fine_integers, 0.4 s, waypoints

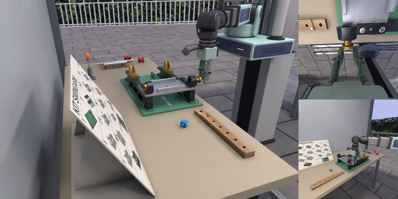R 511 356 914, 0 0 -100, -1 -100 0, 27. Base. Camera 1015 1127 1237, -28 -86 -43, -95 33 -3
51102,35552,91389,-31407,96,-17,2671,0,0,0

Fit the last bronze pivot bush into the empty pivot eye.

51330,35541,91385,-31403,90,-9,12,1,0,0
